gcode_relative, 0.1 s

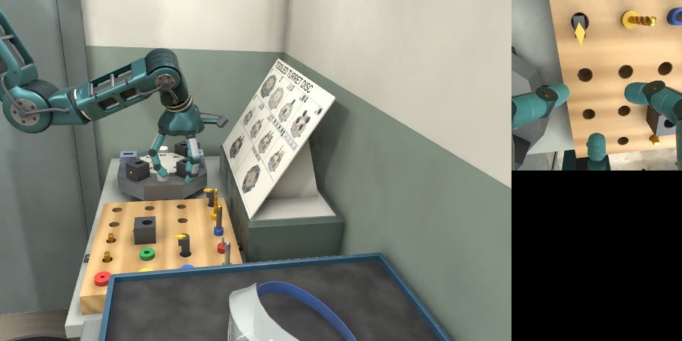R 493 68 990, -1 -9 -100, -36 -93 8, 59, tips 0 -38 153, 33 19 153, -32 19 152. Base. Camera 636 -767 1387, 3 91 -42, 100 0 6

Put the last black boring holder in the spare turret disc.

G91 G1 X-6.9 Y-21.7 Z0.2 A0.3 B-0.5 C-9.1 S59.3
